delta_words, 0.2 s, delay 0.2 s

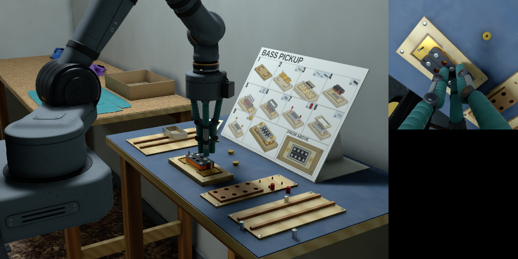R 28 431 1172, 1 100 0, 89 -1 45, 16. Base. Camera 493, 0 31 95, 100 1 0

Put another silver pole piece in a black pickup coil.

R right 56 up 10 near 65 tipaway 0 open 5 B500500500
